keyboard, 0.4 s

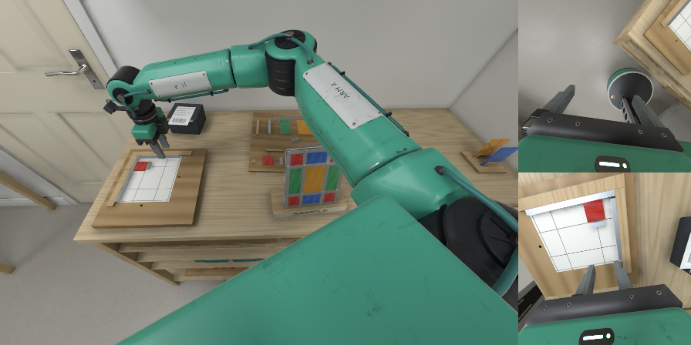R -302 450 443, -1 100 0, -2 0 100, 36. L -507 275 27, 0 100 0, 88 0 47, 110. Base. Head -28 52. Camera 549, 0 79 62, 100 0 0

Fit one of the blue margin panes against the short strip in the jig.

R> d93 r5 w4 e1
